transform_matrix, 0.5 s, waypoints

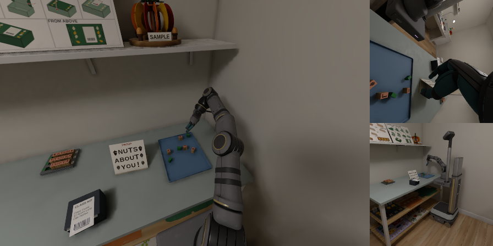R 517 -87 213, 25 35 -90, -69 71 9, 18, tips 12 18 104, 13 61 105, 5 36 62. Base. Camera 20 125 676, 74 -28 -62, -36 -93 0
matrix: -0.676 -0.694 0.246 0.517 -0.606 0.715 0.349 -0.087 -0.418 0.087 -0.904 0.213; gripper: 0.018; thumb: 0.012 0.018 0.104; index: 0.013 0.061 0.105; middle: 0.005 0.036 0.062
base: 0.000 0.000 0.000

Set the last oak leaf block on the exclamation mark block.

matrix: -0.677 -0.694 0.246 0.517 -0.607 0.715 0.347 -0.086 -0.417 0.086 -0.905 0.212; index: 0.013 0.060 0.105; middle: 0.005 0.037 0.062
base: 0.000 -0.040 0.001
